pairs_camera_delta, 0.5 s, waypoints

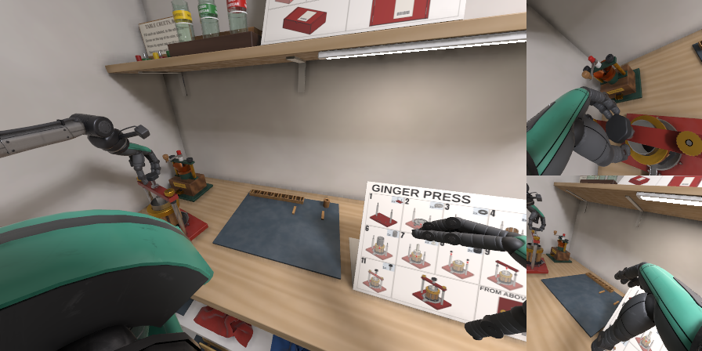R 256 140 244, -44 49 76, -15 -87 47, 96, tips 15 -12 123, 21 106 124, 4 106 125, -13 107 122, -28 104 102. L -390 0 605, 5 88 48, 4 48 -88, 50, tips 15 -14 125, 24 -79 126, 6 -79 126, -10 -41 64, -22 -39 58. Base. Head 46 26. Camera 526, -5 -87 -48

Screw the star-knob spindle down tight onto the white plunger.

R: position x=+0 y=+0 z=+0 | L: position x=+1 y=-1 z=+0 rotation rx=-2.6 ry=-47.7 rz=-26.2 grip=-9 thumb thumb_x=+0 thumb_y=-5 thumb_z=+0 index index_x=-1 index_y=+5 index_z=+0 middle middle_x=+0 middle_y=+5 middle_z=+0 ring ring_x=+0 ring_y=+1 ring_z=+3 little little_x=+0 little_y=+0 little_z=+1 | base forward=+0 left=+0 turn_left=+0.0 | head pan=-0.1 tilt=-0.1
